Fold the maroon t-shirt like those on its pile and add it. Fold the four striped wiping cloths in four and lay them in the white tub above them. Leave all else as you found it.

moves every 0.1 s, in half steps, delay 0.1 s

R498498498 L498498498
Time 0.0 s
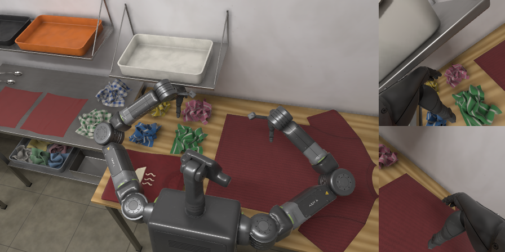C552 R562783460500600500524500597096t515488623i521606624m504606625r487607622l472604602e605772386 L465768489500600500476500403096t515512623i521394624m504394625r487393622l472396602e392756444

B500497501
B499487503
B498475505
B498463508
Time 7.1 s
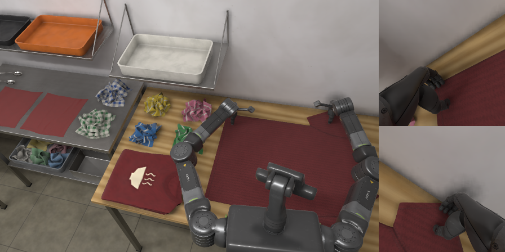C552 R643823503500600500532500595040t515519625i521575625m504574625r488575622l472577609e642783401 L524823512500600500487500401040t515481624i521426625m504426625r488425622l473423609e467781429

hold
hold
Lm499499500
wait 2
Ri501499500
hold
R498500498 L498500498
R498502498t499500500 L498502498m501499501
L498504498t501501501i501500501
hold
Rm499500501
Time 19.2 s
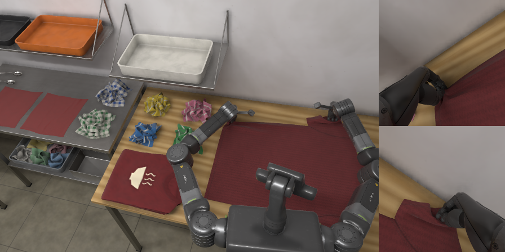C552 R641819499500600500532500595000t514560616i522549624m504549624r487554623l472554609e647782398 L524823507500600500487500401000t512451620i521445626m504442626r488451622l472449609e462782428

R500488498500502500500t501478508i500506502m500506502r501500499l501503500
R498490498t501473508i500512501m499512502r500506500l500507500
R498490496502502500500t500477509i500509501m500508503r500500499l500501500
R500492496t500471510i501515501m500512503r500506500l500506500
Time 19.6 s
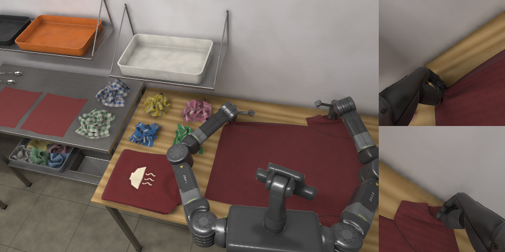C552 R641817499500600500533500595000t514559616i521548622m503550622r488559622l472560609e647782398 L524823507500600500487500401000t512451620i521445626m504442626r488451622l472449609e462782428

R502492496t500474510i502512504m500509504r500501500l501501500
R500494498500502500500t499469509i502518504m499513503r500506500l500506500
R498492496t498473509i502512505m499509504r500499500l500499500
R498494496502502498500t498468508i503517505m499511503r500505500l500505500
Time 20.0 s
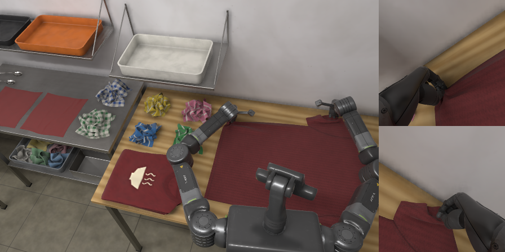C552 R642816498500600501534499594000t514559615i522549621m503553622r488562622l472564609e647781397 L524823507500600500487500401000t512451620i521445626m504442626r488451622l472449609e462782428

R500494496t498473508i503514506m500507503r500499500l500499500
R500494496t498468507i503518505m500510502r500505500l500505500
R500494494500502500500t499488502i500504501m501504501r500499500l500499500
Rt500491501i500506500m501507500r500505500l500506500
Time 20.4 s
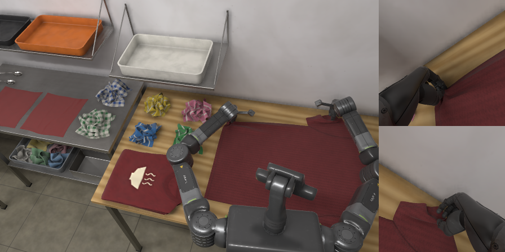C552 R642815498501600502534498594019t512530623i525565626m503562626r488565622l472566609e648781397 L524823507500600500487500401000t512451620i521445626m504442626r488451622l472449609e462782428

R500496496502502500500t501498501i499502500m501503500r500502500l500502500
R500496496t502494501i499507500m500508500r500507500l500508500
R500496494t502498501i498502500m500503500r500503500l500502500
R498496494500502500500t501493500i498507499m500507500r500507500l500507500
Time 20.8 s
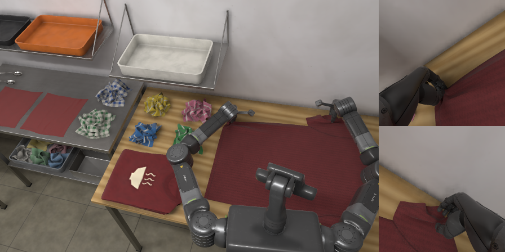C552 R642815497501600503535497593031t513524624i524570626m504569626r488569622l472572610e649781396 L524823507500600500487500401000t512451620i521445626m504442626r488451622l472449609e462782428

R498496494t501499500i498501499m500501500r500502500l500501500
R498496494502502498500t501494500i499506500m500506500r500506500l500507500
R500496494t501490500i499510500m500510500r500510500l501508500
Rt501487501i499513500m500514500r500513500l501511500
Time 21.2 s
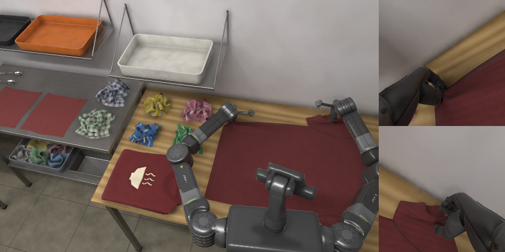C552 R642814496502600503537496593040t514519624i522575626m504574626r487575622l472577610e650782395 L524823507500600500487500401000t512451620i521445626m504442626r488451622l472449609e462782428

Rt500490500r500510500
hold
Rl500503500
hold
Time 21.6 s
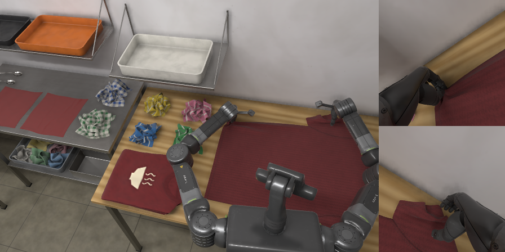C552 R642814496502600504537496593064t515508624i521586626m504586626r487587622l473586610e650782395 L524823507500600500487500401000t512451620i521445626m504442626r488451622l472449609e462782428

R498504500t500501500i500499500m500499500r500499500
R496516504
R496526508t501503500l500498500
R496526508t501508500i500498500m500498500r500499500
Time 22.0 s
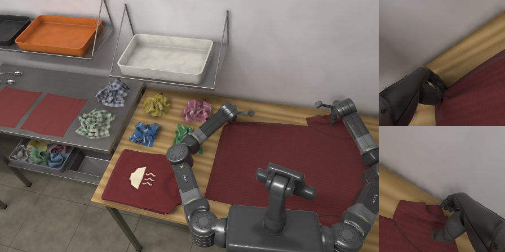C552 R642817497502600504537496593062t515508624i521585626m504586626r487586622l473589609e649783396 L524823507500600500487500401000t512451620i521445626m504442626r488451622l472449609e462782428

R498522504t500501500i500499500m500499500l499501499
R500518500t500498500l500501500
R500514498
R500510498t500498500
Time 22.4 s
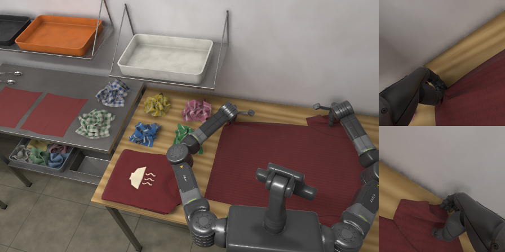C552 R642821498502600504537496593059t515510624i521584626m504585626r487585622l472588609e649785396 L524823507500600500487500401000t512451620i521445626m504442626r488451622l472449609e462782428

R498508498l500499500
R498506498l500500499
hold
Rt500502500i500498500m500498500r500497500l500498500
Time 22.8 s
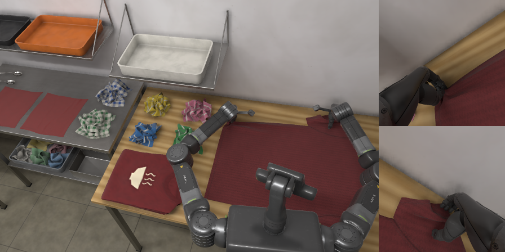C552 R642823498502600504537496593060t515509624i521584626m504585626r487585622l473587609e649785396 L524823507500600500487500401000t512451620i521445626m504442626r488451622l472449609e462782428

Rt500506500r500494500l500494500
Rt501513499i500494499m500496499r500494500
Rt501518498i500492499m500495499r500495500l500495500
Rt501517498i500491499m500494499r500496500l500496500
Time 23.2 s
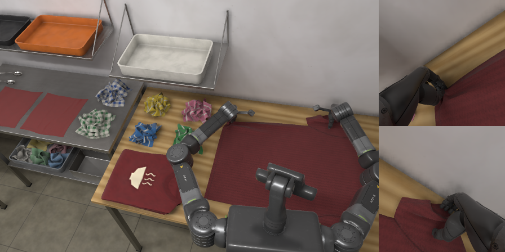C552 R642823498501600503537496593050t515516624i521580625m504582625r488580622l473581609e649785396 L524823507500600500487500401000t512451620i521445626m504442626r488451622l472449609e463782428

Rt500510499m500494500r500495500l500495500
Rt500504500r500495500l500495500
Rt500498500m500498500r500497500l500498500
Rt499493501i500503501m500501500r500501500l500502500
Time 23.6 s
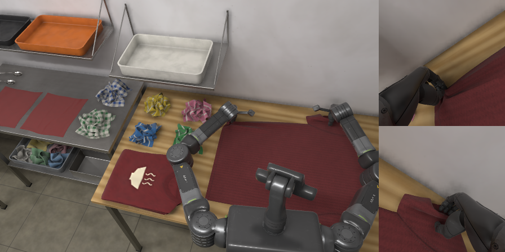C552 R642823498502600503537496593032t516527623i521573624m504575625r488574622l473576609e649785396 L524823507500600500487500401000t512451620i521445626m504442626r488451622l472449609e463782428

Rt499490501i500504501m500502500r500504500l500504500
Rt499490502
R500500498t499491501l500502500
Rt499495501i500499500m500499500r500499500l500499500
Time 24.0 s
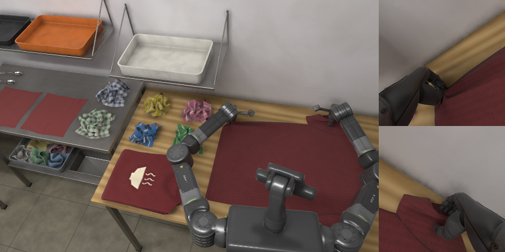C552 R642823498502600504537496593043t515519624i521577625m504577625r488577622l472579609e649785396 L524823507500600500487500401000t512451620i521445626m504442626r488451622l472449609e463782428

Rl500498500
Rt500503500m500500501r500495500l500494500
Rt500509499i500497500m500499500r500495500
Rt501513498i500495499m500498499
Rt501518496i500491498m500495498r500498500l500498500
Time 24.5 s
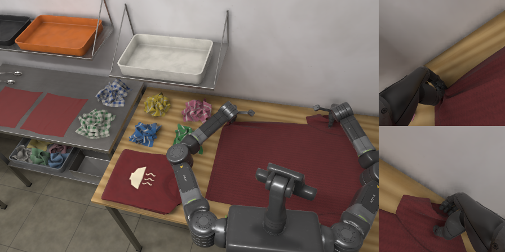C552 R642823498501600503537496593039t515521624i521574625m504576625r488572622l472574609e649785396 L524823507500600500487500401000t512451620i521445626m504442626r488451622l472449609e463782428

Rt501518495i500490498m500494499r500497500l500498500
Rt501515496i500492499m500494500r500497500l500497500
Rt500507498r500496500l500496500
Rt500504500i500496500m500496500r500496500l500495500
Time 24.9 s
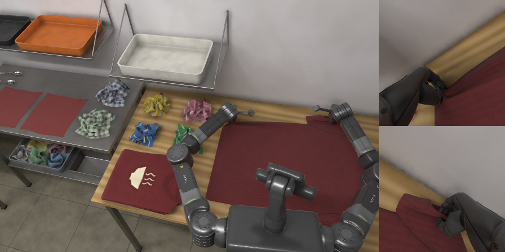C552 R642823498502600503537496593011t517541619i521564623m504569624r488569622l472571609e649785396 L524823507500600500487500401000t512451620i521445626m504442626r488451622l472449609e463782428

Rt500500501m500497500r500496500l500495500
Rt500502501i500496500m500496500r500496500
Rr500496500l500497500
Rt500505499i500496499m500496500r500496500l500497500
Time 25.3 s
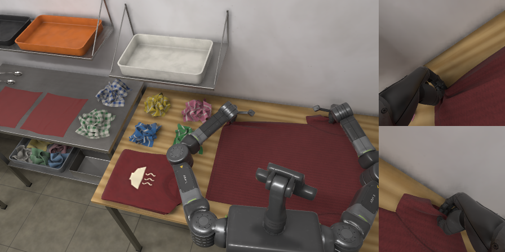C552 R642823498502600504537496593006t516542620i521560624m504565624r488564622l472566609e649785396 L524823507500600500487500401000t512451620i521445626m504442626r488451622l472449609e462782428

Ri500496499r500496500l500496500
Rt500507497i500494498m500496499
Rt500506498r500498500l500497500
Rt500508497i500493498m500497499r500498500
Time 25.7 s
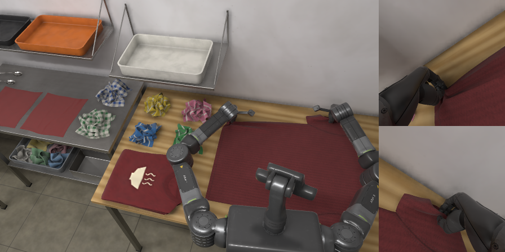C552 R642823498502600504537496593002t517544620i521559624m504561624r488560622l472561609e649785396 L524823507500600500487500401000t512451620i521445626m504442626r488451622l472449609e462782428

hold
Rt500509497i500492498m500497500
Rr500499500l501499500
Rm500497499r500499500
Rt501510496i499491497m500496499r500498500l500498500
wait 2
Rt501511496i500490497r500499500l500499500
hold
Rm501496499r500499500
Rt500512495r500498499l500499500
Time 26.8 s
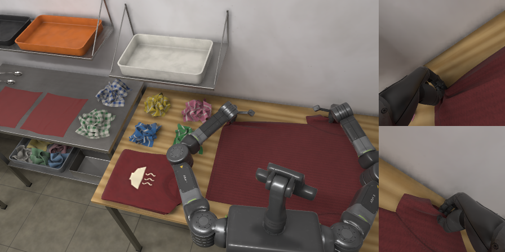C552 R642823498502600504537496593000t517544622i521559625m504559624r488556622l472558609e649785396 L524823507500600500487500401000t512451620i521445626m504442626r488451622l472449609e462782428

Ri499489497
hold
Ri499489496m500496498r500499500l500499500
Rt500513494i499489496
Rm500495498
Rr500499500
hold
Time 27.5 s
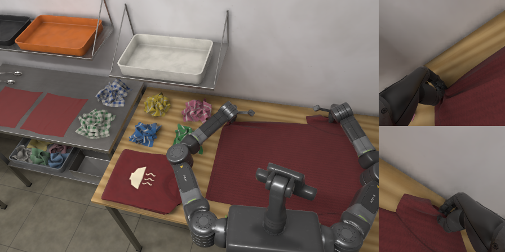C552 R642823498502600504537496593000t517544622i521559625m504558624r488554622l472556609e649785396 L524823507500600500487500401000t512451620i521445626m504442626r488451622l472449609e462782428

hold
R500500498
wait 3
R498490496 L498494496
R498478494 L498488494
R496470494 L498480492
R496466492 L496474492
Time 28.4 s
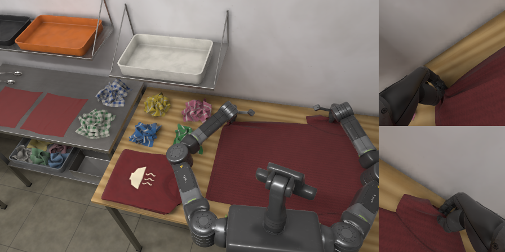C552 R642821497502600503537496593000t517544622i521559625m504558624r488554621l472556609e649784395 L524822506500600500487500401000t512451620i521445626m504442626r488451622l472449609e462781428

R494466490 L496474492
R496466492 L496476492
R496470492 L498478492
R498472494 L498480494
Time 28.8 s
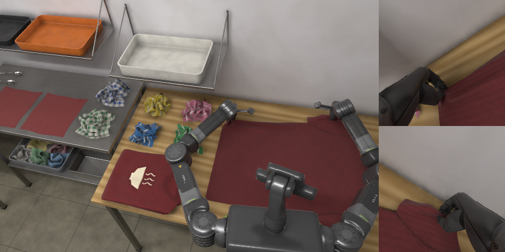C552 R641815496502600504537496593000t517544622i521559625m504558624r488554621l472556609e650782395 L523817505500600500487500401000t512451620i521445626m504442626r488451622l472449609e461779428

R498480494 L500486496
hold
hold
L498498498
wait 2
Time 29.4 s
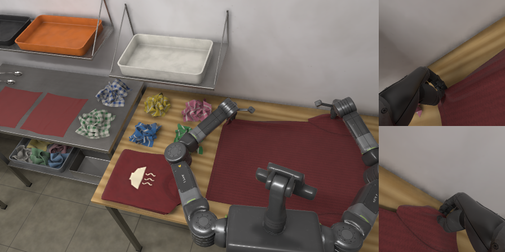C552 R641813495502600504537496593000t517544622i521559625m504558624r488554621l472556609e651781395 L523816505500600500487500401000t512451620i521445626m504442626r488451622l472449609e461779428

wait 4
R496488492 L498494494
R494480484500498500500 L498488492500502500500
R492468474 L496480488
R490462468500496500500 L494478484500504500500e490486496
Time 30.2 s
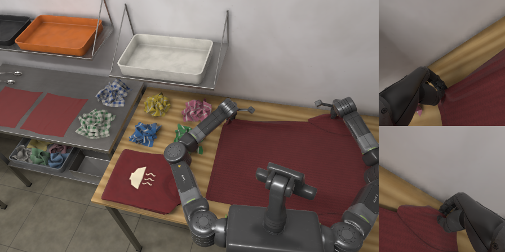C552 R641810494502600504536496593000t517544622i521559625m504558624r488554621l472556609e652780393 L523814504500600500486500401000t512451620i521445626m504442626r488451622l472449609e460778427

R489460464500496500500 L492478482500504500500
R487462460500496500500e516498484 L492480482500504500500
R487470460500496500500 L494484480500504500500
R489474460498496500500 L494484482500504500500
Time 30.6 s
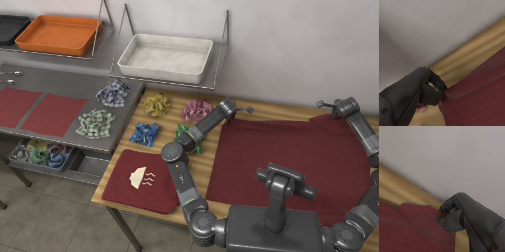C552 R639803486502600504534496594000t517544622i521559625m504558624r488554621l472556609e656779389 L522811501500600500484500401000t512451620i521445626m504442626r488451622l472449609e457776426

R489476458498496500500 L494484480500504500500
R487476456500496500500 L494486480500504500500
R487480454 L492490480500504500500
R487482454500498502500 L492490480500504500500
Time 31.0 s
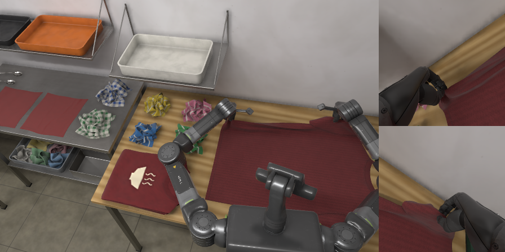C552 R637799478502600504531496595000t517544622i521559625m504558624r488554621l472556609e660778384 L521808497500600500481500402000t512451620i521445626m504442626r488451622l472449609e454775425

R487484454 L492492478500504500500
R487486452498498500500 L492492478500504500500
R485486450498496500500 L490494478
R485488450500496500500 L492494478498504498500
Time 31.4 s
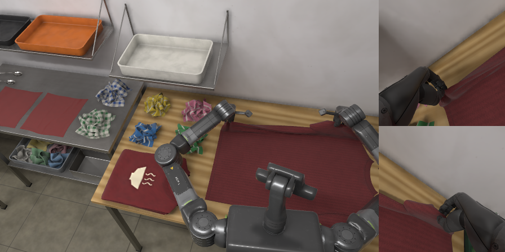C552 R634797469501600503530496595000t517544622i521559625m504558624r488554621l472556609e664777379 L520807493500600500478500402000t512451620i521445626m504442626r488451622l472449609e451775424

R489492458 L494496482
R492496468 L494496486500502500500
R496498482
R496498492
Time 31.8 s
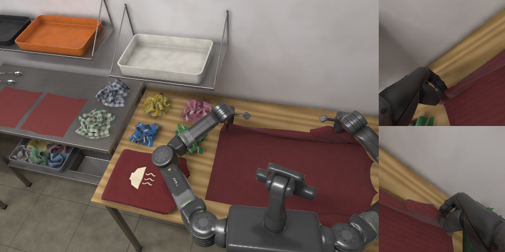C552 R632796462501600504529496596000t517544622i521559625m504558624r488554621l472556609e667778375 L519807490500600500477500403000t512451620i521445626m504442626r488451622l472449609e448776423

hold
hold
hold
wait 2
R500496500
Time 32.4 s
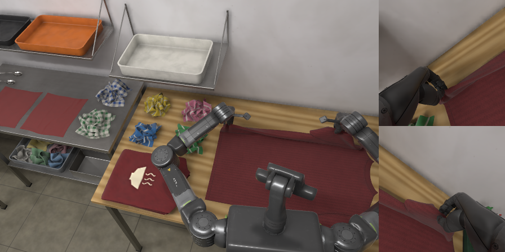C552 R632796461501600504529496596000t517544622i521559625m504558624r488554621l472556609e667777375 L519807490500600500477500403000t512451620i521445626m504442626r488451622l472449609e449776423

hold
hold
R498496498
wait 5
R496500488502500498500 L496498492502500498500
R494504478504498498500 L494500488506500498500
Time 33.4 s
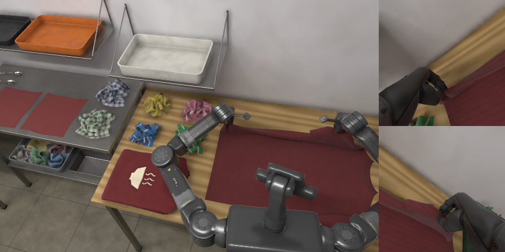C552 R632795462501600504529496596000t517544622i521559625m504558624r488554621l472556609e667777375 L519807490500600500477500403000t512451620i521445626m504442626r488451622l472449609e448776422

R492508466508498498500 L492504482508500498500
R491512458510500498500 L492506478510500498500
R489516456512500496500 L490510476510500498500t507476487
R489520456512498496500 L490510476512500496500
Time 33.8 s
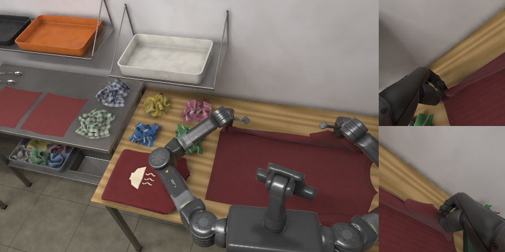C552 R631798455503600509528490595000t517544622i521559625m504558624r488554621l472556609e670779368 L518808487501600506477506403000t512451620i521445626m504442626r488451622l472449609e444778420

R489522458510498496500 L492512478512500496500e472508482
R491522460510498498500 L492512478512500496500
R491522464510498498500 L492512480512500498500
R492526466510498496500 L492514480510500498500
